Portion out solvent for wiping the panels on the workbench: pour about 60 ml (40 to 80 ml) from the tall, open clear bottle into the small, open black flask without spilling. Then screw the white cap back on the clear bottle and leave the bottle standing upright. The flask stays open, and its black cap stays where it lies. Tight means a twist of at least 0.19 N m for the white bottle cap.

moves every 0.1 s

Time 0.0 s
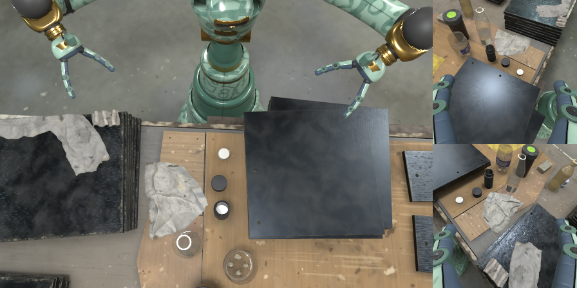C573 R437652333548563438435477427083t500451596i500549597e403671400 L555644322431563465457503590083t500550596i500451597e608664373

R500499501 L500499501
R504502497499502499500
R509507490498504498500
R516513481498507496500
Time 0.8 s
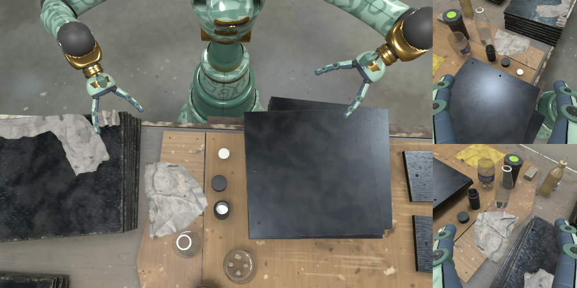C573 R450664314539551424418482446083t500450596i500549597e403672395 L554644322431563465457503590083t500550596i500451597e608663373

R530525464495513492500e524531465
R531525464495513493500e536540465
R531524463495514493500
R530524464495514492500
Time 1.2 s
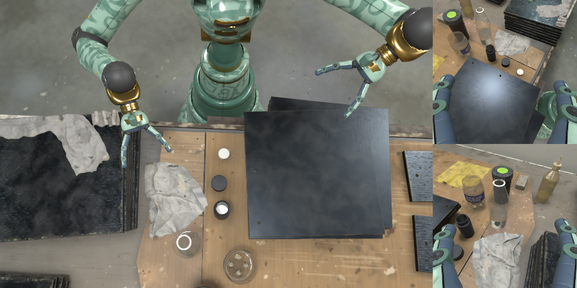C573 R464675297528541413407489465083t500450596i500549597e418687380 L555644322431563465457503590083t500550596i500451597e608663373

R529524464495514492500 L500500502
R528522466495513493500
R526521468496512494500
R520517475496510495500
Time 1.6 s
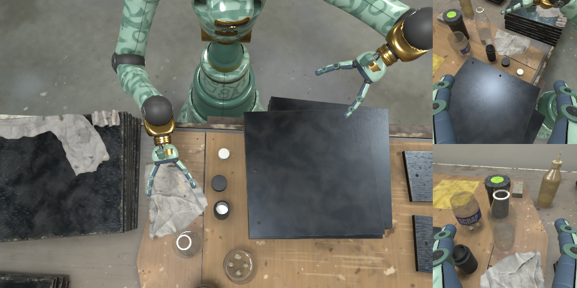C573 R476684282515533407401498483083t500450596i500549597e440699372 L555644322431563465457503590083t500550596i500451597e608664373

R514512483497507497500
R507507491499504498500
R502502497
hold
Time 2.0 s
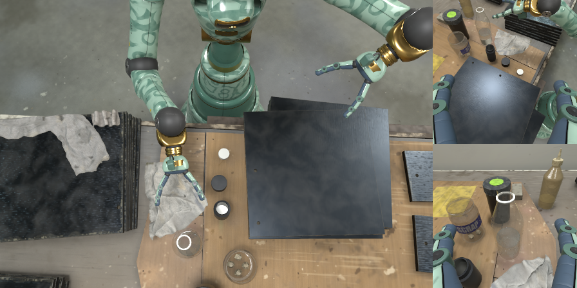C573 R479687278511531406401500488083t500450596i500549597e449701370 L555644322431563465457503590083t500550596i500451597e608664373

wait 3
R498499502
R497498502
hold
hold
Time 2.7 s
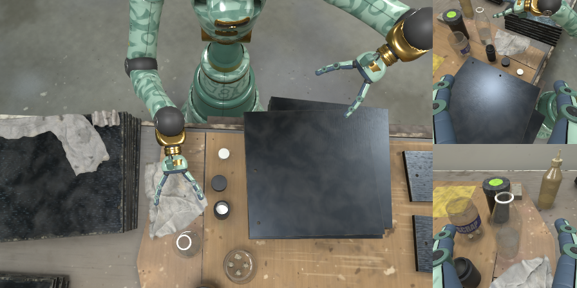C573 R478686278511531406401500488083t500450596i500549597e448701370 L555644322431563465457503590083t500550596i500451597e608664373

hold
R500507497e499499498
R500515491
R501524485
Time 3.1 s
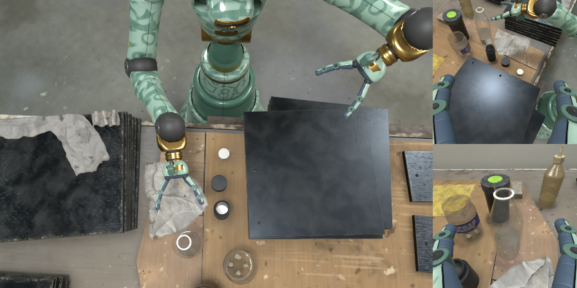C573 R479691275511531406401500488083t500450596i500549597e448700370 L555644322431563465457503590083t500550596i500451597e608664373

R503531480
R503536477
R503539475
R503537474
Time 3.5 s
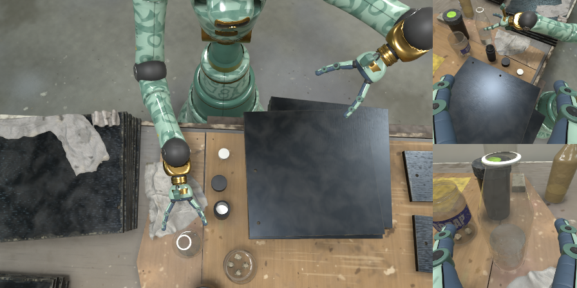C573 R480707264511531406401500488083t500450596i500549597e455700366 L555644322431563465457503590083t500550596i500451597e608664373

R502532474
R502522477
R502513481
R501507486
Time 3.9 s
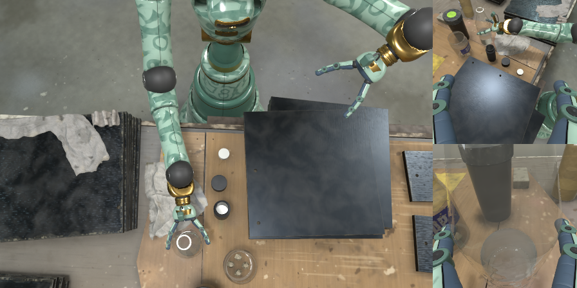C573 R482716254511531406401500488083t500450596i500549597e462694357 L555644322431563465457503590083t500550596i500451597e608664373

R500504490
hold
R499500500
hold
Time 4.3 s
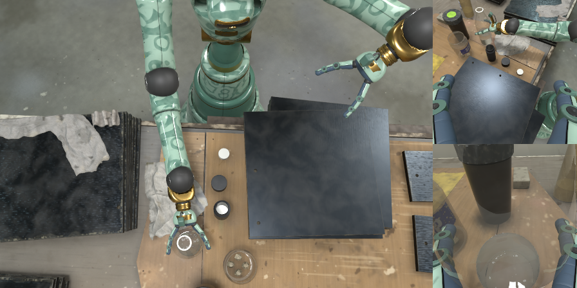C573 R482717252511531406401500488083t500450596i500549597e465691354 L555644322431563465457503590083t500550596i500451597e608664373

hold
Rt500504500
Rt500505500
Rt500505500
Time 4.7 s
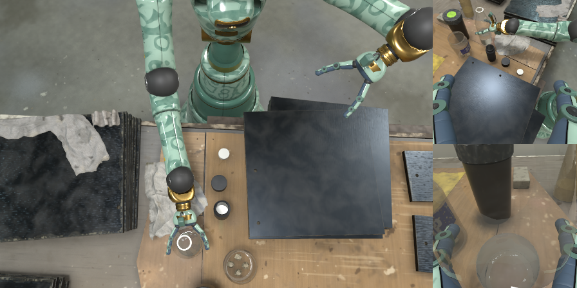C573 R482717252511531406401500488083t500454597i500549597e465691354 L555644322431563465457503590083t500550596i500451597e608664373

Rt500504500
Rt500504500
hold
Rt500502500
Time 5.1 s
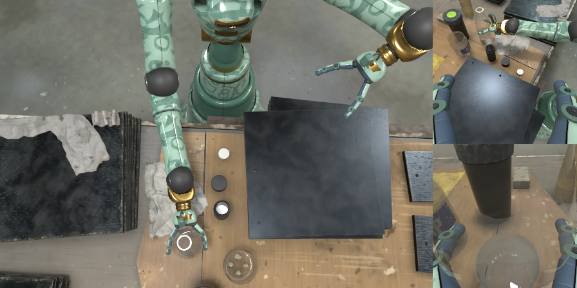C573 R482717252511531406401500488080t500459597i500549597e465691354 L555644322431563465457503590083t500550596i500451597e608664373

Rt500502500
hold
Rt500499500i500499500
Rt500502501i500490503
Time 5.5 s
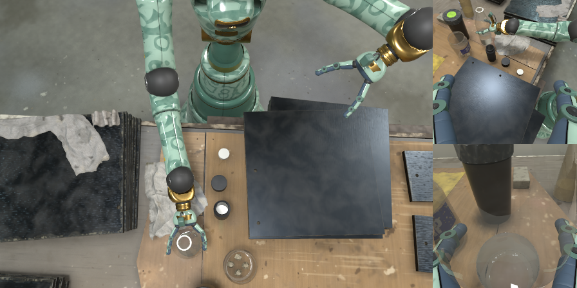C573 R482717252511531406401500488078t500460597i500549597e465691354 L555644322431563465457503590083t500550596i500451597e608664373

Rt500505501i500487504
Ri500488503
Rt500505501i500491502
Rt500506500i500492501
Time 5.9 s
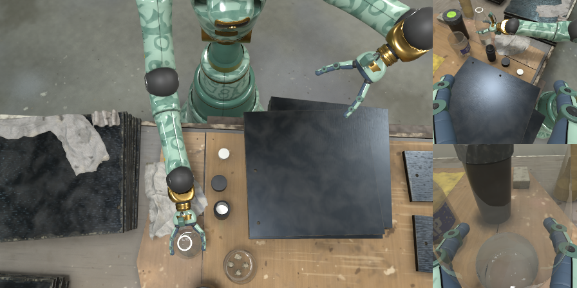C573 R482717252511531406401500488066t500463598i500540599e465691354 L555644322431563465457503590083t500550596i500451597e608664373

Rt500508500i500491501
Rt500510500i500488501
Rt500512500i500486500
Rt500513500i500484500
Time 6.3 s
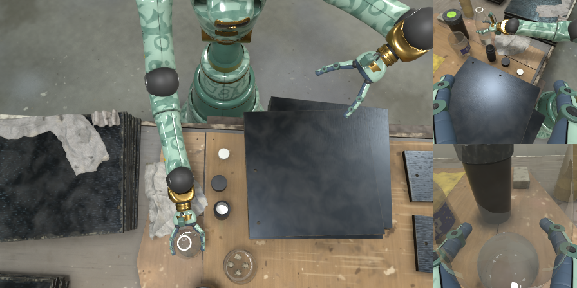C573 R482717252511531406401500488060t500465597i500536599e465691354 L555644322431563465457503590083t500550596i500451597e608664373

Rt500515499i500483500
hold
hold
Rt500511500i500484500
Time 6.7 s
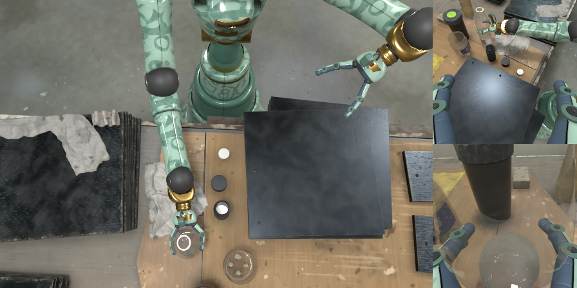C573 R482717252511531406401500488057t500468597i500535599e465691354 L555644322431563465457503590083t500550596i500451597e608664373

hold
hold
hold
R499498502
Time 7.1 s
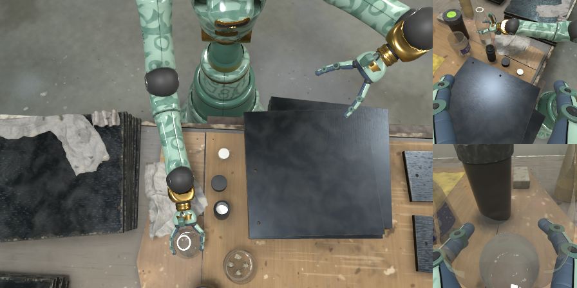C573 R482717252511531406401500488057t500467597i500535598e465691354 L555644322431563465457503590083t500550596i500451597e608664373

hold
hold
R499490502
R499481502499500500500
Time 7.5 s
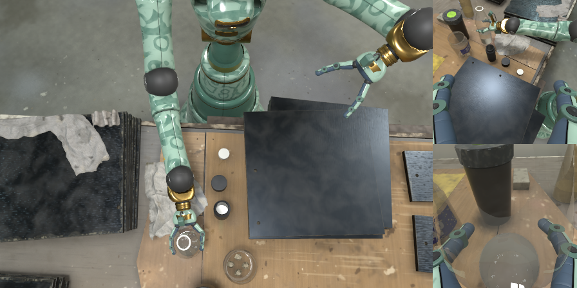C573 R482716252511531406401500488057t500467597i500535598e464691354 L555644322431563465457503590083t500550596i500451597e608664373

R500472503499499501500e487499499 L499499502
R500468504499498503500
R499476504498494508500
R499488505497491512500
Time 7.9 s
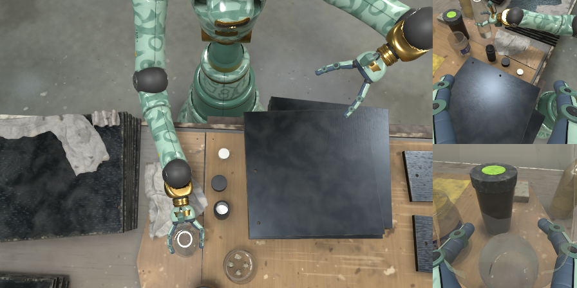C573 R482705253514530406402491482057t500467597i500535598e457691354 L555644322431563465457503590083t500550596i500451597e608664373

R499494505497490514500
R499496505497489514500
R499495505497489514500
R499496505497489514500
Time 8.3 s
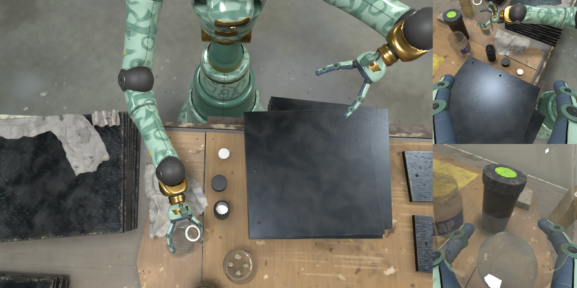C573 R483703255523530407410470468057t500467597i500534598e449689354 L555644322431563465457503590083t500550596i500451597e608664373

R500496505496489514500
R499497505496489514500
R499498505497489515500
R499499505497490515500
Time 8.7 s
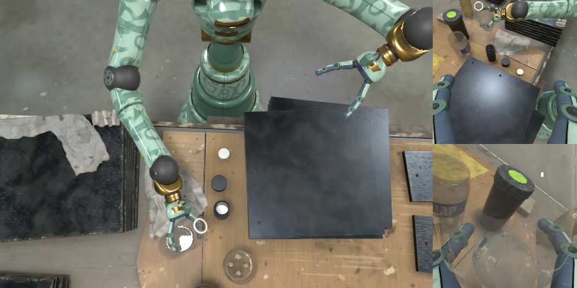C573 R483703257532531410426449456057t500467597i500534598e442684352 L555644322431563465457503590083t500550596i500451597e608664373

R500501505496490514500
R500502505496489514500
R499503505497489515500
R499504506497489515500
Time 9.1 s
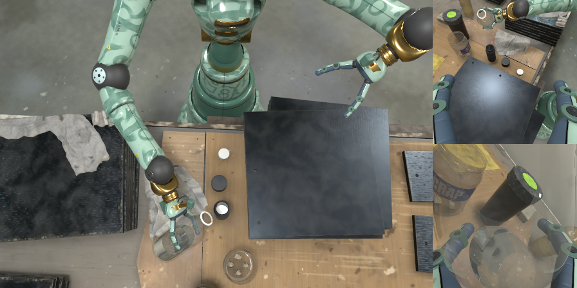C573 R483705258539534415447433449057t500467597i500534598e437678350 L555644322431563465457503590083t500550596i500451597e608664373

R499505505496490514500
R499506505496491515500
R499509504495492516500
R498512502493495515500
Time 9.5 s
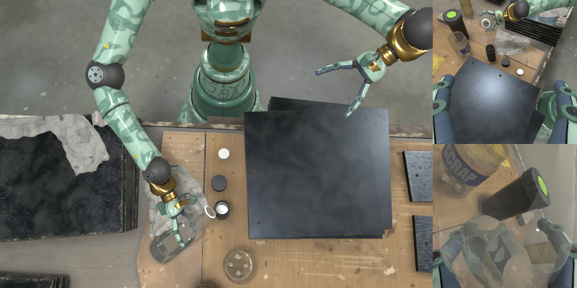C573 R483709259541538417470420449057t500467597i500534598e435674348 L555644322431563465457503590083t500550596i500451597e608664373

R498515501491497515500
R498516501491499514500
R498514500492500512500
R498512500493500510500
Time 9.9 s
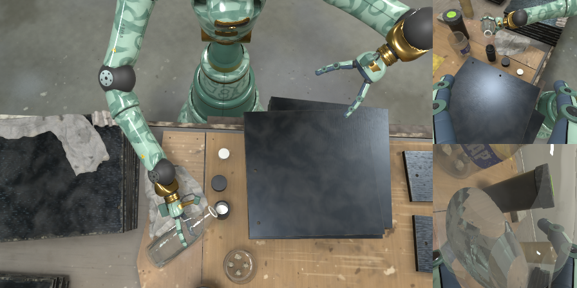C573 R482716259536535413488410459057t500467597i500534598e440681351 L555644322431563465457503590083t500550596i500451597e608664373

R498509501494500507500
R498506502496501505500
hold
R499499501
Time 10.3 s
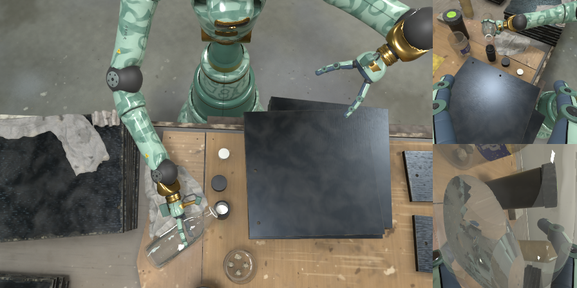C573 R481718259533533411493407463057t500467597i500534598e443685353 L555644322431563465457503590083t500550596i500451597e608664373

hold
hold
R500498502499500502500
R499498502498500503500
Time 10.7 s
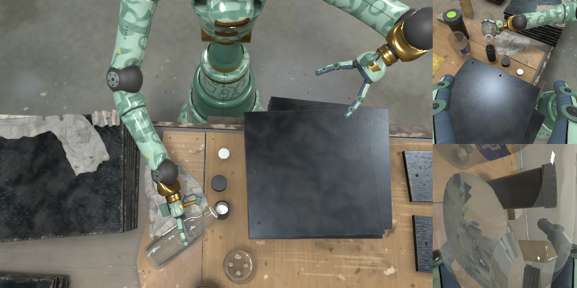C573 R482718259533532411494407464057t500467597i500534598e443685353 L555644322431563465457503590083t500550596i500451597e608664373

R499498501497500504500
R499498501497501504500
R499498501497501504500
R499497502497500504500
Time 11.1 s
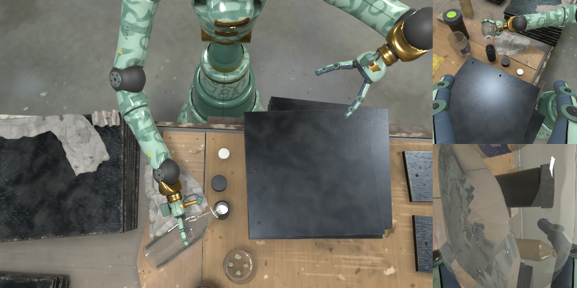C573 R481718259530531410499405467057t500467597i500534598e444687354 L555644322431563465457503590083t500550596i500451597e608664373

R499497502498500504500t500515498i500480497
R499497501498501504500
R500498501498501503500
R500499502498500502500t500517498i500479497
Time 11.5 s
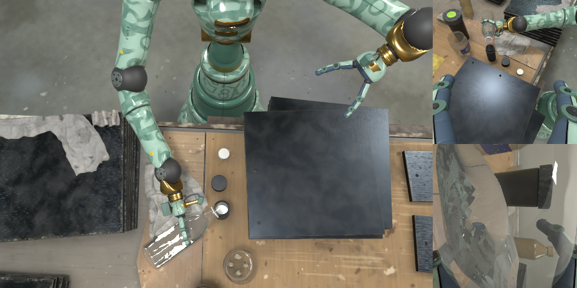C573 R482717259528530409504405470054t500468596i500533597e445688354 L555644322431563465457503590083t500550596i500451597e608664373

hold
R499498501499500501500
R499498501
hold
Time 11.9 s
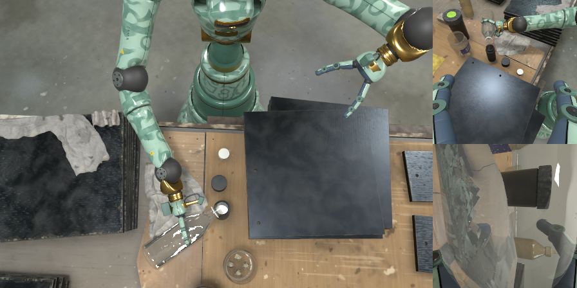C573 R481717259528529408505404471054t500469596i500533597e445688355 L555644322431563465457503590083t500550596i500451597e608664373

hold
hold
hold
Rt500517498i500478497
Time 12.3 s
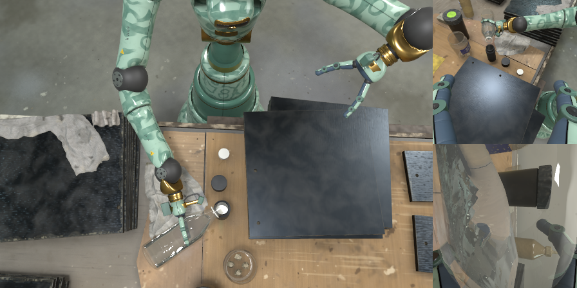C573 R481717259528529408505404471054t500469596i500533597e445688355 L555644322431563465457503590083t500550596i500451597e608664373

hold
hold
hold
hold
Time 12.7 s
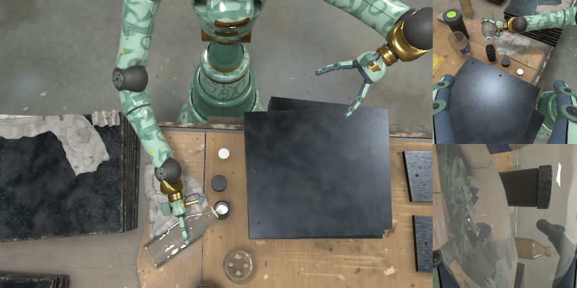C573 R481717259528529408505404471053t500469596i500533597e445688355 L555644322431563465457503590083t500550596i500451597e608664373

hold
hold
hold
hold
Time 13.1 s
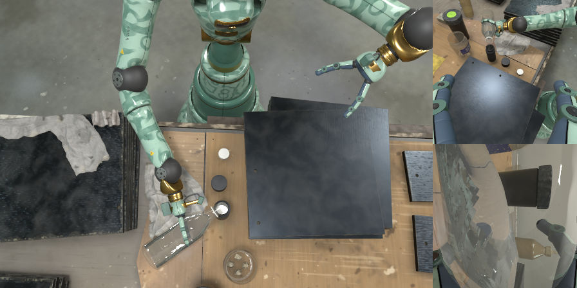C573 R481717259528529408505404471053t500469596i500533597e445688355 L555644322431563465457503590083t500550596i500451597e608664373

hold
hold
hold
hold
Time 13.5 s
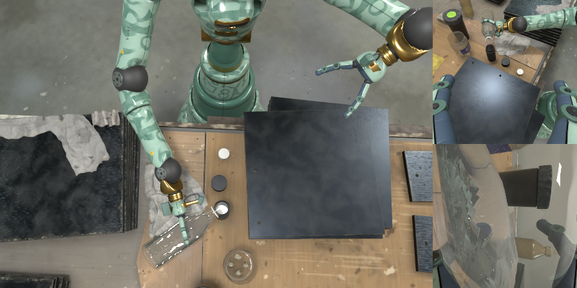C573 R481717259528529408505404471053t500469596i500533597e445688355 L555644322431563465457503590083t500550596i500451597e608664373

hold
hold
hold
hold
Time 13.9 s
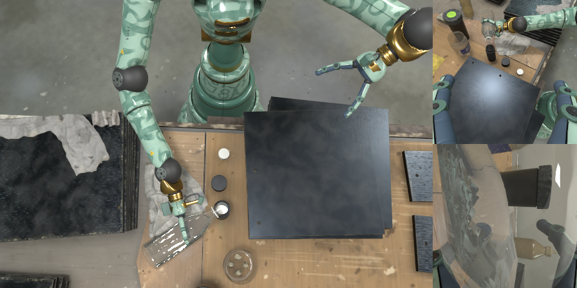C573 R481717259528529408505404471053t500469596i500533597e445688355 L555644322431563465457503590083t500550596i500451597e608664373

hold
hold
hold
hold
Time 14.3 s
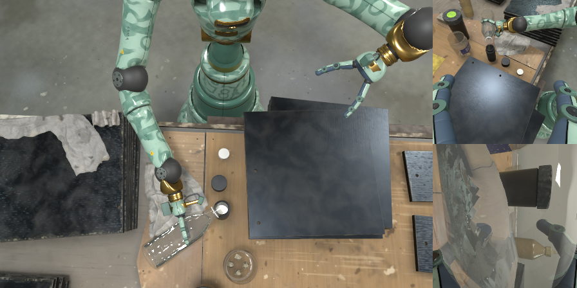C573 R481717259528529408505404471053t500469596i500533597e445688355 L555644322431563465457503590083t500550596i500451597e608664373

hold
hold
hold
hold
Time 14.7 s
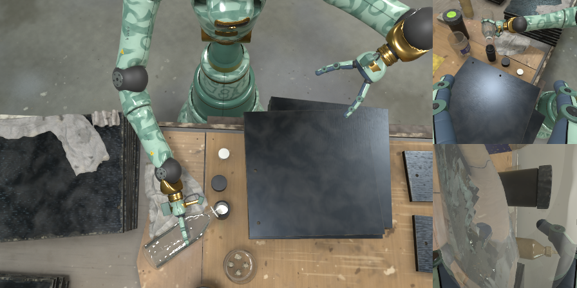C573 R481717259528529408505404471053t500469596i500533597e445688355 L555644322431563465457503590083t500550596i500451597e608664373

hold
hold
hold
hold
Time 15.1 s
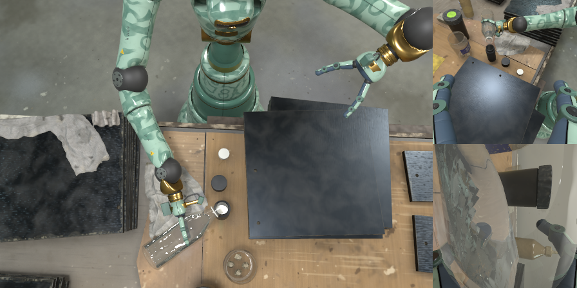C573 R481717259528529408505404471053t500469596i500533597e445688355 L555644322431563465457503590083t500550596i500451597e608664373

hold
hold
hold
hold
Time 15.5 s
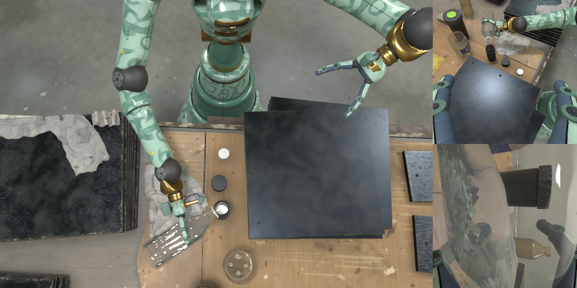C573 R481717259528529408505404471053t500469596i500533597e445688355 L555644322431563465457503590083t500550596i500451597e608664373

hold
hold
hold
hold
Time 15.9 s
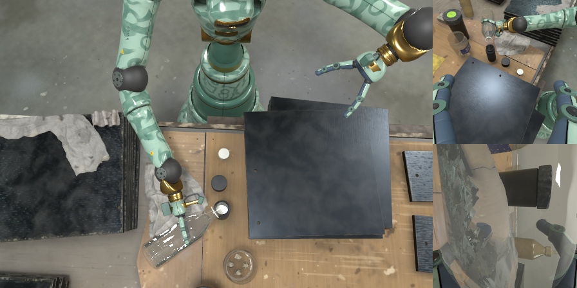C573 R481717259528529408505404471053t500469596i500533597e445688355 L555644322431563465457503590083t500550596i500451597e608664373

hold
hold
hold
hold
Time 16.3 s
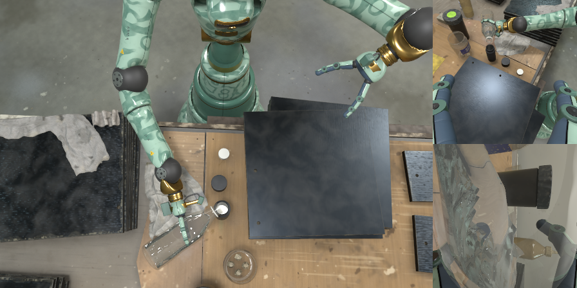C573 R481717259528529408505404471053t500469596i500533597e445688355 L555644322431563465457503590083t500550596i500451597e608664373

hold
hold
hold
hold
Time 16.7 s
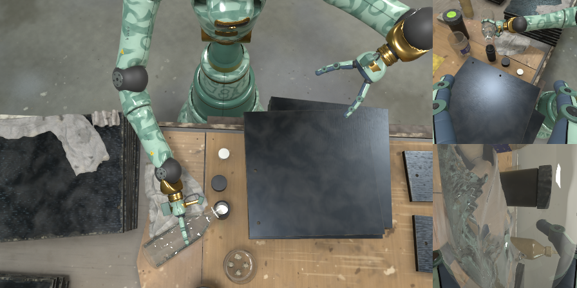C573 R481717259528529408505404471053t500469596i500533597e445688355 L555644322431563465457503590083t500550596i500451597e608664373

R499498501499499502500
R499498501498499503500
R499497501497499504500
R500496501497499504500
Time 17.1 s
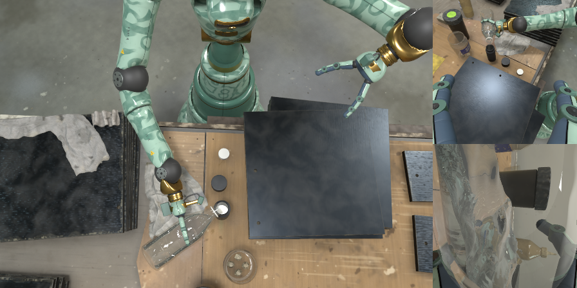C573 R481717258528528408509404474053t500469596i500533597e446688355 L555644322431563465457503590083t500550596i500451597e608664373

R500495501497500504500
R500495502497500504500
R500496502498500503500
R499496501498500502500
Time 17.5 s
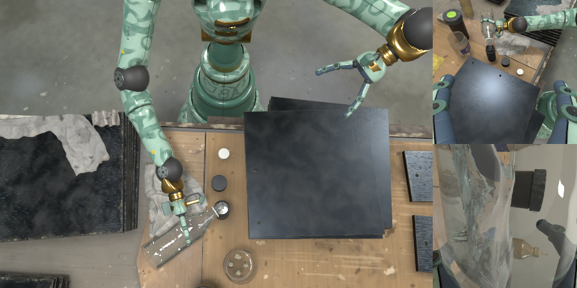C573 R482715258526525407514404478053t500469596i500533597e446689355 L555644322431563465457503590083t500550596i500451597e608664373

Re500498497
hold
hold
R499498502500500501500
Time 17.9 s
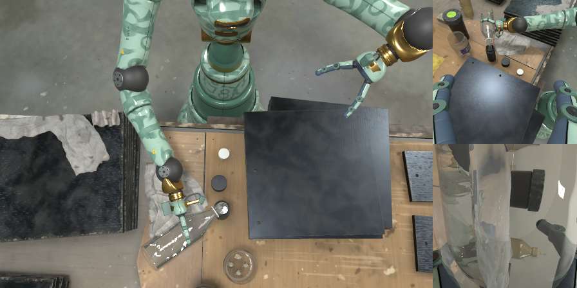C573 R482715258526525407515403479053t500469596i500533597e446689355 L555644322431563465457503590083t500550596i500451597e608664373

hold
hold
hold
R499498501
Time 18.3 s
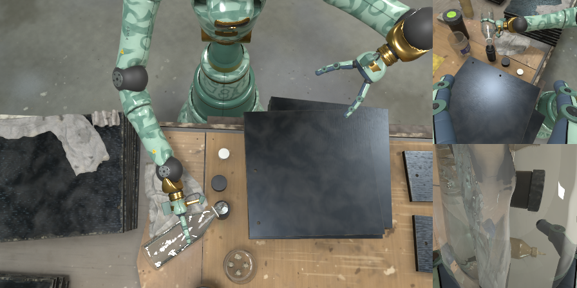C573 R482715258526525407516404479053t500469596i500533597e445689355 L555644322431563465457503590083t500550596i500451597e608664373

R499498501499500500500
hold
R499498502500500501500
R499498502500500501500
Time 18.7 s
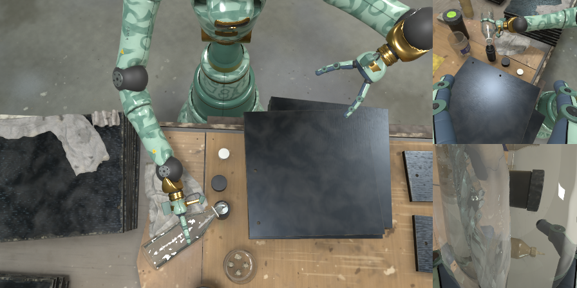C573 R482715258526525407517404479053t500469596i500533597e445689355 L555644322431563465457503590083t500550596i500451597e608664373

hold
hold
R500498501
hold
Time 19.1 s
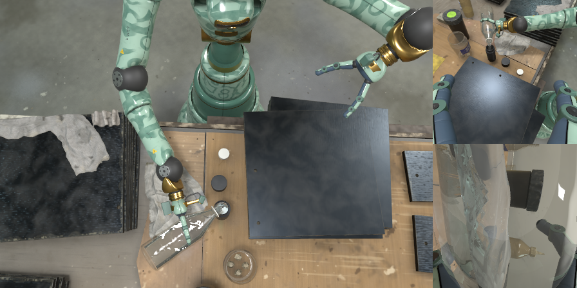C573 R482714258526525407516404479053t500469596i500533597e445689355 L555644322431563465457503590083t500550596i500451597e608664373

R499498502499500501500
hold
hold
hold
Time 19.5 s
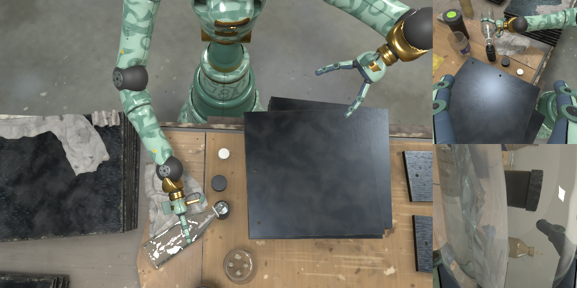C573 R482714259526524406517404480053t500469596i500533597e445689355 L555644322431563465457503590083t500550596i500451597e608664373

R499498501
hold
hold
hold
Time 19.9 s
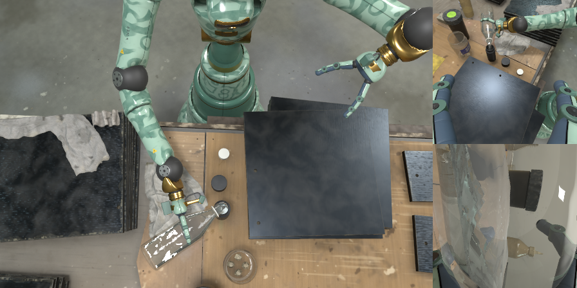C573 R482714258526524406517404480053t500469596i500533597e445689355 L555644322431563465457503590083t500550596i500451597e608664373

R499498502499500501500
hold
R500501501501500498500
R499503501503500496500
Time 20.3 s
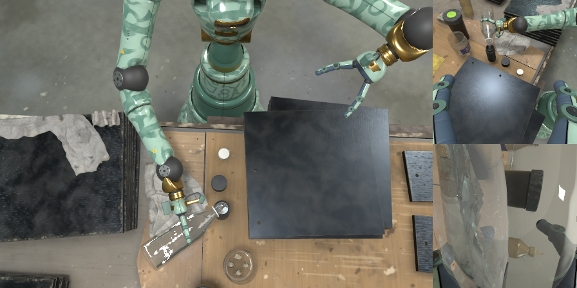C573 R482715258526524407516403479053t500469596i500533597e446689355 L555644322431563465457503590083t500550596i500451597e608664373

R499504501504500495500
R498504501504500494500
R499503501504500494500
R499502501503500496500
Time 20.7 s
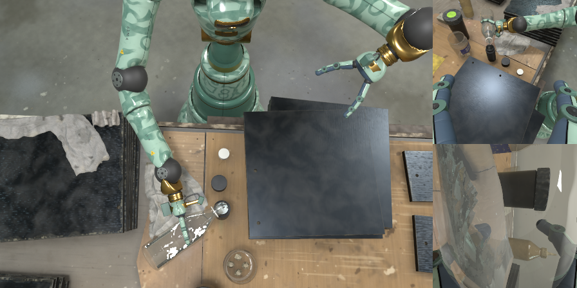C573 R482717258528528408508404473053t500469596i500533597e445688354 L555644322431563465457503590083t500550596i500451597e608664373

R499501501502500498500
R499500501501500499500
R499499502500500499500
R499498502
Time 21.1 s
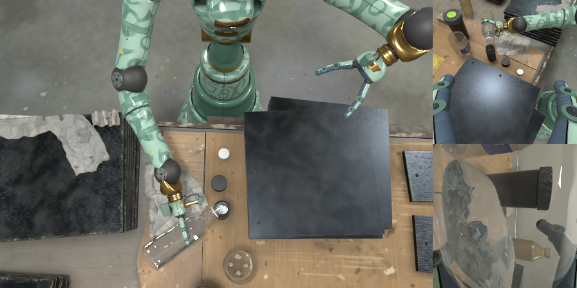C573 R481717258529528409506404472053t500469596i500533597e445688354 L555644322431563465457503590083t500550596i500451597e608664373

hold
hold
hold
hold
